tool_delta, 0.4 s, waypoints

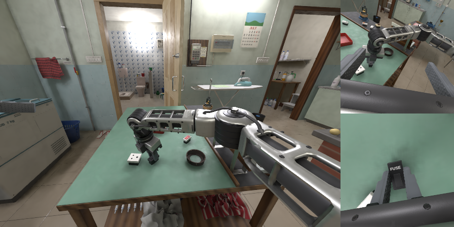R -76 375 397, 16 97 19, 76 0 -65, 24. L -266 75 172, 83 22 51, 53 -10 -84, 110. Base. Camera 409, 0 39 92, 100 0 0

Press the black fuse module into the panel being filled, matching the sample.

R507507471501501499476 L499500500 B500500500
